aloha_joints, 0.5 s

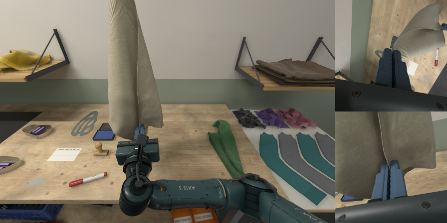R joints 48 3 -83 110 -40 -92 -106, 462 91 898, 99 11 0, 11 -99 0, 2. L joints 143 14 -97 56 109 -102 132, 504 107 1267, 49 1 -87, -87 0 -49, 2. Torso joints 503. Base. Head 0 34. Camera 118 0 1203, 83 0 -56, 0 -100 0
[2.499, 0.247, -1.695, 0.969, 1.903, -1.788, 2.299, 0.02, 0.842, 0.047, -1.450, 1.913, -0.691, -1.604, -1.856, 0.02, 0.503, 0.000, 0.000, 0.000, 0.000, 0.599]

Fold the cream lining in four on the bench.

[2.499, 0.246, -1.695, 0.969, 1.903, -1.788, 2.300, 0.00, 0.843, 0.048, -1.450, 1.913, -0.691, -1.604, -1.856, 0.00, 0.503, 0.000, 0.000, 0.000, 0.000, 0.600]
